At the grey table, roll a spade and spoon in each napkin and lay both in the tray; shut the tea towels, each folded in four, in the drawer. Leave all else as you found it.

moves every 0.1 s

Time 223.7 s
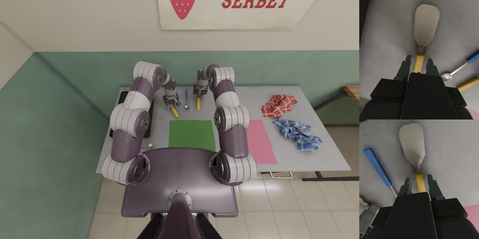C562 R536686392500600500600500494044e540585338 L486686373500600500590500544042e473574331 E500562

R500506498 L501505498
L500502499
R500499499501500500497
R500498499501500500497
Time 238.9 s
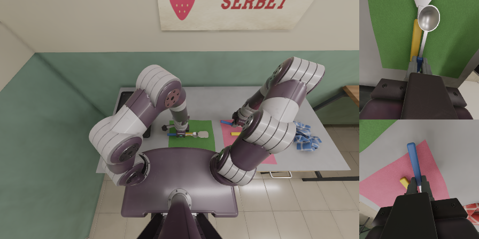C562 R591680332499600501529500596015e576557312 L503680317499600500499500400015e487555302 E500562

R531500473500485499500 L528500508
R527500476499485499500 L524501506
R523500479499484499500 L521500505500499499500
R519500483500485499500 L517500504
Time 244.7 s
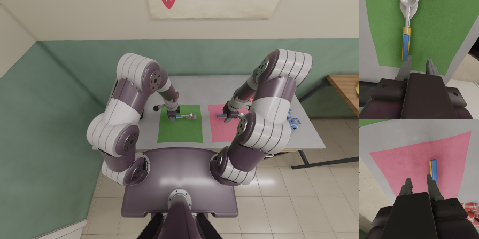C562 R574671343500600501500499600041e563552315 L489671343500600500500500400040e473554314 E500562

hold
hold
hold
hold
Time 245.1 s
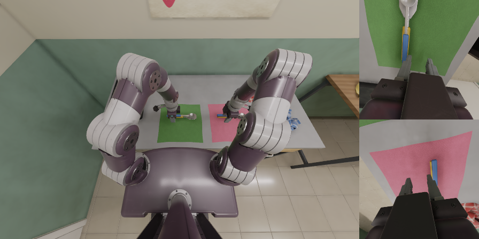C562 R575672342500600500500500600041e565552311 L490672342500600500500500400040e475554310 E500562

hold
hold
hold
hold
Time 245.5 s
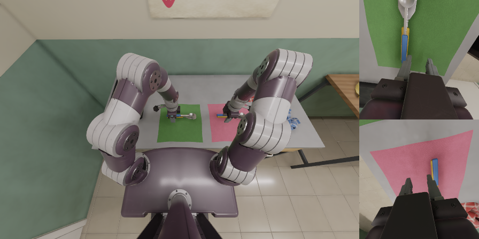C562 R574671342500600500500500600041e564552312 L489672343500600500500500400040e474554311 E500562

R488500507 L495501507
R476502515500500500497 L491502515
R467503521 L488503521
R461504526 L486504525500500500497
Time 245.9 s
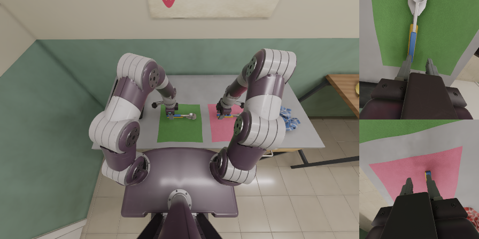C562 R564673349500600500501500600038e559553316 L486673350500600499500499400038e472556315 E500562

R457505528 L484505528500500500497
R454506530 L483506530501500500500
R454506530 L483507530
R455507529 L484507529
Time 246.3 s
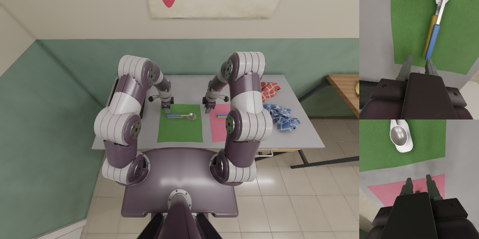C562 R545676363501600499501501600038e547559323 L479676363501600499500499400037e468562322 E500562

R460507526 L486507526
R466507522 L488507521
R474508517 L491507516
R482508512 L494508511
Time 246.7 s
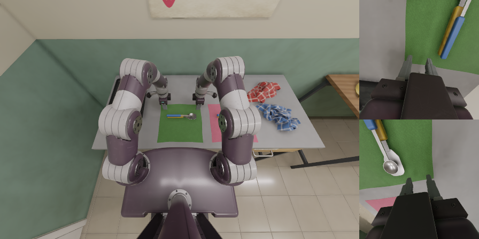C562 R532680371501600499501501600038e538567328 L475680372501600499499499400037e466568328 E500562

R490508506 L497508506
R495508502 L499508503
R497509501 L500509501
R498510501 L500510500
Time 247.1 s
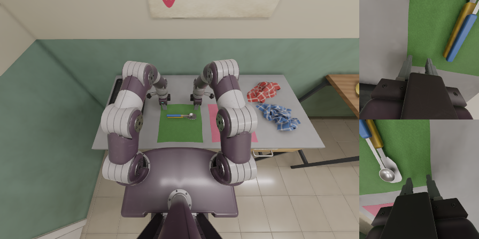C562 R529684373500600500500500600038e536571331 L474684374500600500500500400037e465572330 E500562

R498510501 L500511500
R498509500 L499510500
R499507500 L499508499
R500505499 L500505500
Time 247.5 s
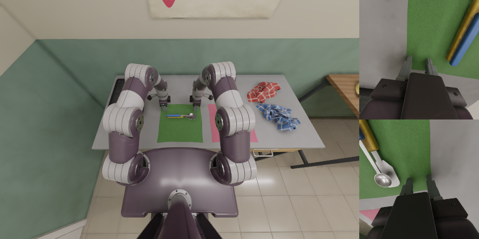C562 R529688374500600500500500600038e535574332 L474689374500600500500500400037e465576331 E500562

R500503499 L500502500
L500500499
hold
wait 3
R501499499 L501499499
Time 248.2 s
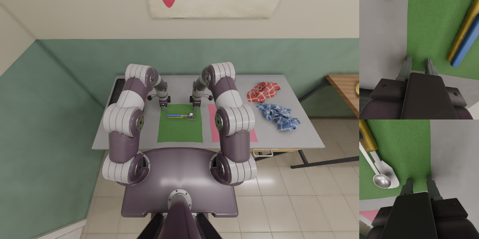C562 R529689374500600500500500600038e535575332 L474689374500600500500500400037e465576332 E500562

hold
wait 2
R500500499 L500500499
R500502499 L500502499
hold
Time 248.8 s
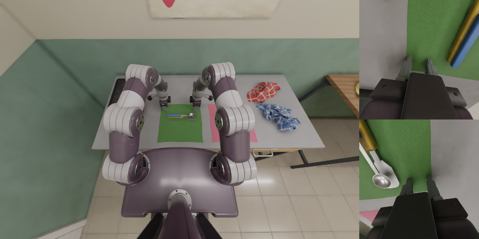C562 R529689374500600500500500600038e536575333 L474689374500600500500500400037e466576332 E500562

R500500499 L500501499500501500497
R500500499500501500497 L500501499500501500496
L500501499500500500500
L500501499500500500503
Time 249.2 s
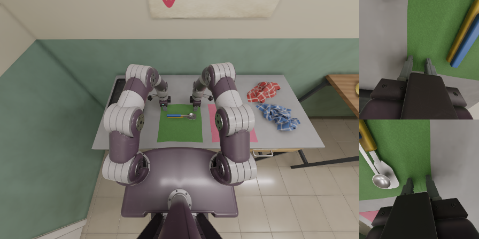C562 R529689374500600500501500600035e536576333 L474689374500600500499500400033e466577332 E500562

hold
hold
R500500498500500500492 L500501497500500500490
R500501496500500500490 L500501496500500500490
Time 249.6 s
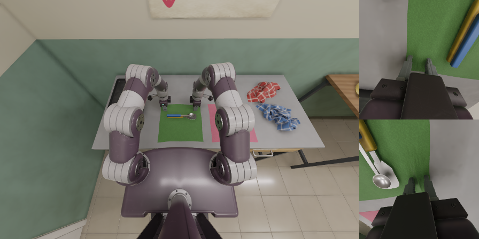C562 R529689373500600500501500600027e536575333 L474689374500600500499500400027e466576332 E500562

R500501495500500500494 L500501495500500500494
R500501495500500500490 L500501494500500500490
R500501495 L500501494500500500492
R500501495500500500493 L500501495500500500492
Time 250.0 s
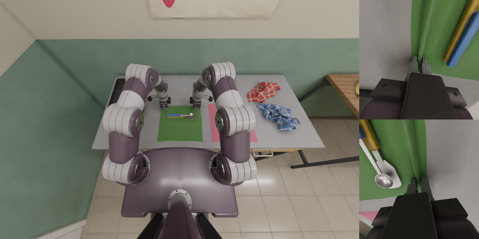C562 R529689372500600500501500600015e535575332 L474689372500600500499500400013e466576332 E500562

R500501495 L499501495
R500501495 L499501495
R500501494 L500501495
R500501495 L500501494
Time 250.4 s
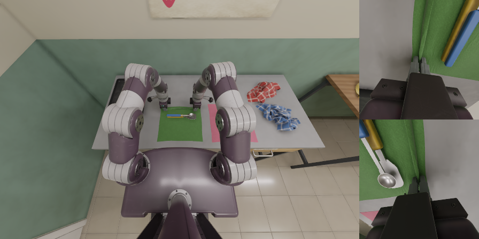C562 R529689370500600500501500600008e535574332 L474689371500600500499500400008e466575331 E500562

R500501496
hold
hold
hold
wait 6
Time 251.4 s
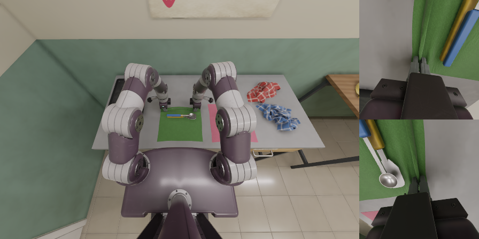C562 R529689370500600500501500600008e535574331 L474689370500600500499500400008e466575331 E500562

R500497498502500500500 L500497498502500500500
R500493498504500500500 L500493498504500500500
R500490497506499500500 L500490497506500500500
R500489496507499500500 L500488496507500500500
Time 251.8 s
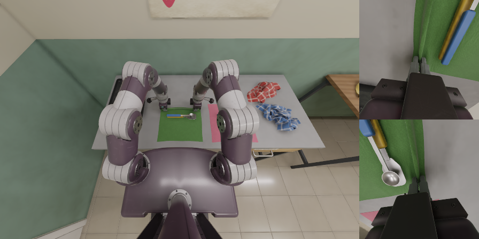C562 R529686369500600507501493600008e535570329 L474686369500600507499507400008e466571328 E500562

R500489496509500500500 L499489496509499500500
R501490496511501499500 L498490496511500500500
R501490495513500499500e498489486 L499491494512500500500e502487489
R499490493513500500500e499494493 L501491493513500500500e501492480
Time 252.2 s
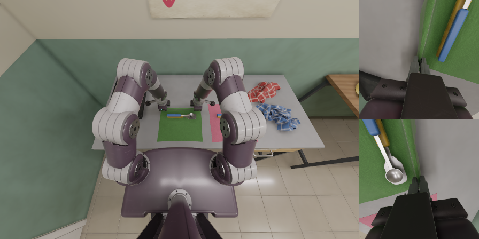C562 R529682367501597524501476597008e535564324 L474682368500597524499524403008e466565323 E500562

R499492492512500501500 L502492492512500500500
R497492490513500501500 L500493492511500500500
R498492488513500501500 L499494490511500500500
R501496488512500500500 L499496489512500500500
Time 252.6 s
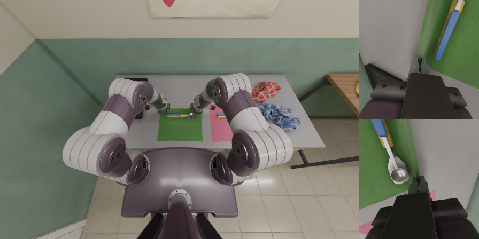C562 R528679365500592539501461592008e537566308 L474679366501592539499539408008e464568305 E500562

R502498491510500499500e505512474 L498499491510499501500e494517464
R501499493508500499500e500501494 L498500493508499501500e498507482
R501500495507501499500 L498501495506500501500e501499494
R500499495507501500500 L499500495506500500500e502496499
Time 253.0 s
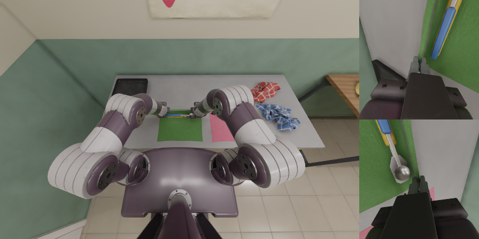C562 R529679362502585552501448585008e537569299 L473679363500586552499552414008e462572295 E500562

R500498493508500500500e502505488 L500498493508500500500e502496499
R500497491511499500500e501505486 L501496491511500500500e503498496
R500499491511500500500e499505489 L501498491511500500500e503501496
R500500491510500500500e497504497 L501500491510500499500e504502500
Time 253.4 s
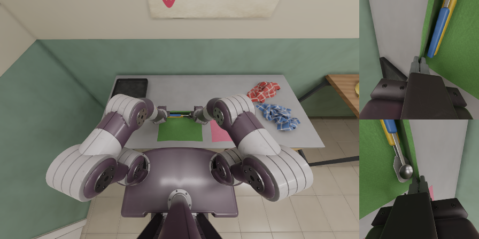C562 R529679360501576564501436576008e537572294 L474679360500577564499564423006e463572294 E500562

R500501491509500500500e495505501 L500501492510500499495
R500503492509500500500e494506504 L500503493509500500500
R500503493509500500500e494508507 L500503493509500500500
R499501495509500500500e494508506 L500501494509500500500e508507508
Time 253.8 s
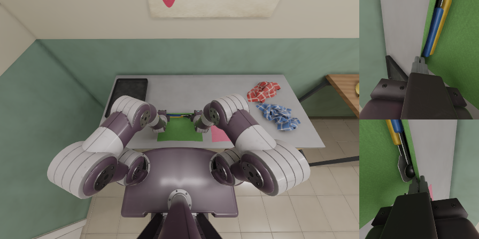C562 R529679356501567574501426567008e535573296 L474679357501567574500574433002e465574294 E500562

R500500497506500500500e496506503 L500500497506500500500
hold
R500500499 L500500499
hold
hold
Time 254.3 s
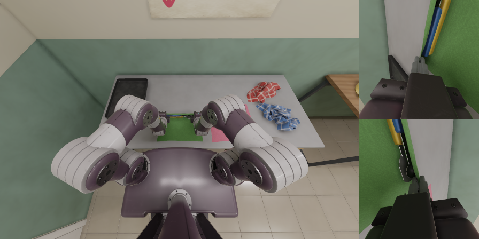C562 R529679356501564577501423564008e534575296 L474680356501564577500577436002e467575296 E500562

hold
R501501497501500500500 L500501497501500500500
R502502494502500500500 L499502494502500500500
R502503493502500500500 L499503494503500500500
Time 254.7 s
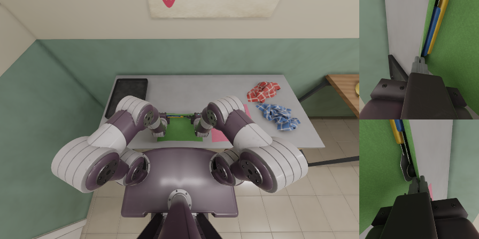C562 R529680354501563578501422563008e534576296 L474680355501563578500578437002e467576296 E500562

R501502494502500500504 L499503494502500500510e505504506
R501501497 L499501496501500500507e504502504
L500500499e502501502
R500500499
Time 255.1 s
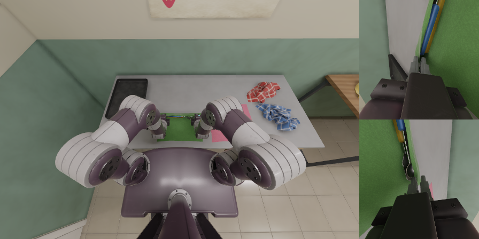C562 R529681353501562579501421562012e533577297 L473681354501562579500579438008e468577298 E500562

R500499499500500500504 L500499499500500500508
hold
hold
hold
hold
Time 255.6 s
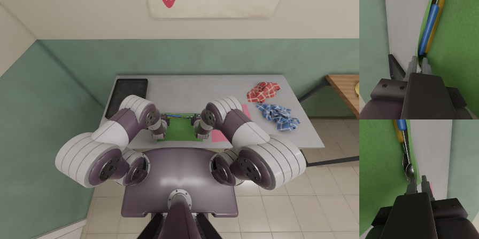C562 R529681353501562579501421562016e533577297 L473681354501562579500579438016e468577298 E500562

R500499497e498498504 L500499498499500500500e500500499
R500498495498500500504 L500498495498500500504
R500497493 L500496493498500500500
R500496490498500500505 L500495490498500500500
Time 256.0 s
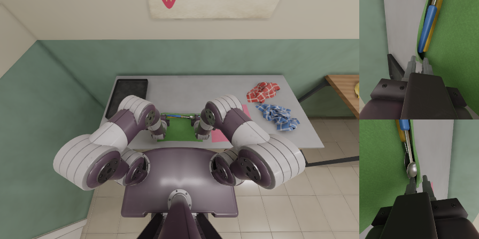C562 R529681351501563577501423563023e533576297 L473681351501564577499577436020e468576297 E500562

R500494488498500500500 L500495489498500500500
R500494489498500500500 L500495489498500500504
R500495491498500500500 L500495490498500500500
R500496493498500500500 L500496492498500500500
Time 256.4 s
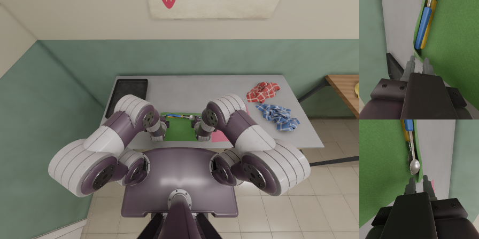C562 R529679347501566575501425566023e533573295 L473679347501566575499575434024e468573294 E500562

R500498496498500500500 L500497496
R500499498 L500499498499500500500
hold
hold
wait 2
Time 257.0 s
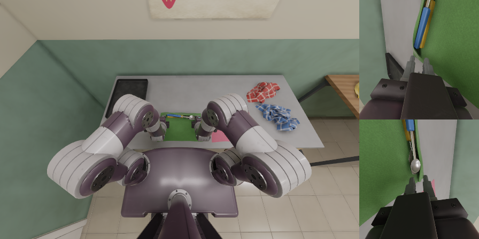C562 R529679346501567574501426567023e533571294 L473679346501567574499574433024e468572294 E500562

R501501503493500500497 L499501503493500500496
R502502506486500500494 L499502506486500500493
R504502509484500500500 L498502509483500500500
R505502510483500500496 L498502511483500500496
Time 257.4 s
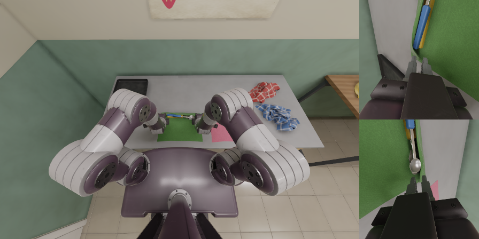C562 R530680349501578562501438578017e535567297 L473680349501579562500562421017e466567296 E500562

R505502511483500500500 L497501512484500501500
R505501512483500500497 L497501512483500501497
R505501513483500500500 L497501512483500500500
R505501512485500500500 L498501512485500499500
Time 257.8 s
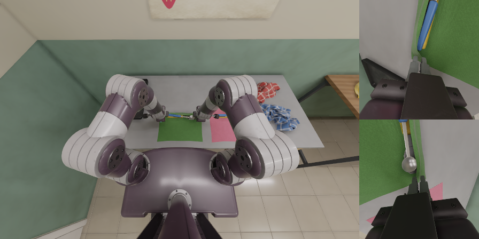C562 R533680354501592540501460592009e538563306 L472681355500592540499540408010e464563307 E500562

R502501507491500500500 L499501507491500500500
L500499502497500500500e500499506
R500498498 Le498502493
hold
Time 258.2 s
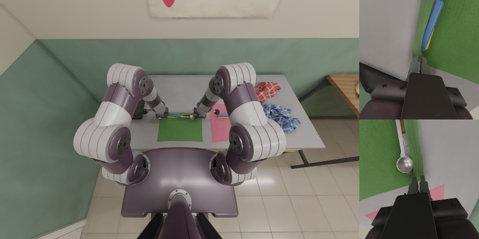C562 R533679355500595532500468595009e538560311 L471679356501595532499532405010e464560311 E500562

hold
hold
hold
hold
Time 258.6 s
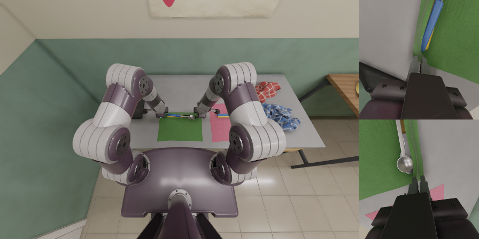C562 R533679355501595532501468595009e538560312 L471679356501595532499532405010e464560311 E500562

hold
hold
hold
hold
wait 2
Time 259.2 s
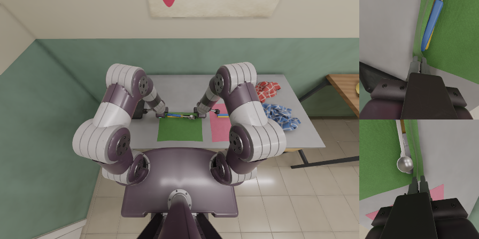C562 R533679356501595532501468595009e538560312 L471679356501595532499532405010e464560311 E500562

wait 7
R500499499
hold
hold
hold
hold
hold
hold
R500499499500500500503e508521459 L500499499500500500503
R501499502495500500503 L499499502496500500503
R503499505489500500496 L498500506489500500495
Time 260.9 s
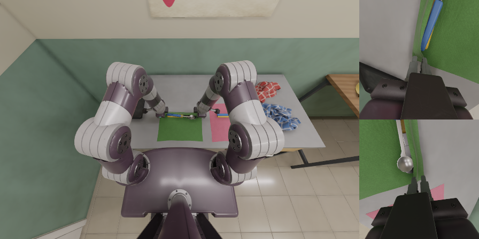C562 R533679357501596530501470596012e538559316 L471679357500595530499530405013e465559315 E500562

R504502507485500500494e507513498 L497502508485500501493e495510507
R503504505483500500500 L497504505482500501500
R500500503482500501495e507523489 L503503495479501498495e493519498
R499508500483500502500 L513511489477502493500
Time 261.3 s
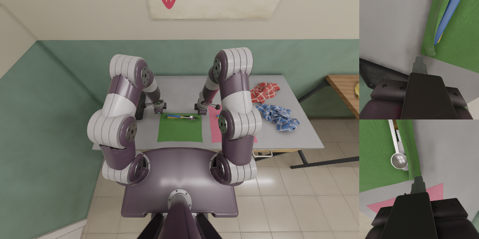C562 R536680359504598520501480598000e537558325 L465679362490597523500523403000e464560320 E500562

R493512495483499505500 L522513488479503489500
R485512495486499508500 L524510494486503488500
R486515497491499508500e501516513 L511512499494501494500
R495512500497499503500 L501512500
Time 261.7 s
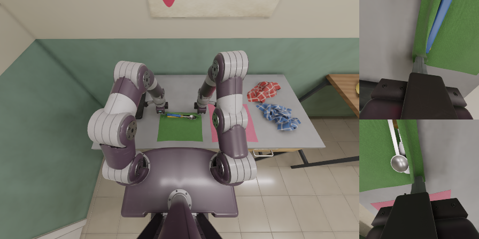C562 R535685358500600502501498600000e538563329 L471685359500600503499503400000e464567322 E500562

R500510501499500500500 L499510499499500500500
R500509500499500500500e500511506 L499509498498500500500
R500505500499500500500e501507504 L500505499498500500500
Re501503502 L500502500
